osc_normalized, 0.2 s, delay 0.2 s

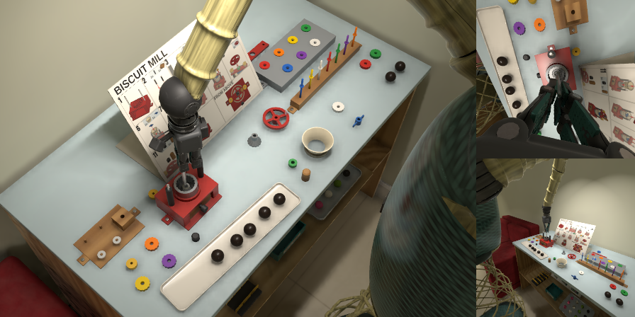R 668 20 973, 0 0 -100, 83 -56 0, 7. Base. Camera 146 552 2062, 33 -46 -83, -81 -58 0

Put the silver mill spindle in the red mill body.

[-0.003, 0.000, -0.047, 0.000, 0.000, 0.000, 1.00, 0.000, 0.000, 0.000]
